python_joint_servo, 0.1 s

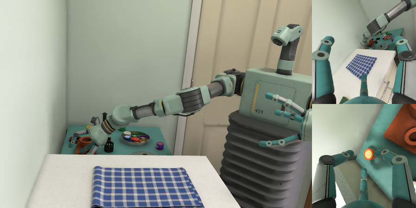R joints 88 -5 112 71 -54 -32 143, 665 -554 876, 51 -51 -69, -49 49 -72, 57, tips 0 -36 147, 31 18 146, -32 18 146. L joints 55 47 -29 106 -70 72 -154, 476 118 1184, 5 -100 -8, -100 -4 -3, 142, tips 0 82 147, 71 -41 147, -71 -41 147. Torso joints 348. Base. Camera 1366 373 1455, -75 -59 -29, -63 77 9
right.servo_j([1.529, -0.089, 1.962, 1.242, -0.934, -0.558, 2.502])
right.gripper.move(0.057)
right.move_thumb(0.000, -0.036, 0.147)
right.move_index(0.031, 0.018, 0.146)
right.move_middle(-0.032, 0.018, 0.146)
left.servo_j([0.962, 0.827, -0.499, 1.844, -1.216, 1.249, -2.689])
left.gripper.move(0.142)
left.move_thumb(0.000, 0.082, 0.147)
left.move_index(0.071, -0.041, 0.147)
left.move_middle(-0.071, -0.041, 0.147)
torso.move(0.348)
base.move(0.000, 0.000, 0.000)

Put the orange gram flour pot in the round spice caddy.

right.servo_j([1.509, -0.059, 1.965, 1.182, -0.962, -0.542, 2.526])
right.gripper.move(0.053)
right.move_thumb(0.000, -0.034, 0.147)
right.move_index(0.029, 0.017, 0.146)
right.move_middle(-0.029, 0.016, 0.146)
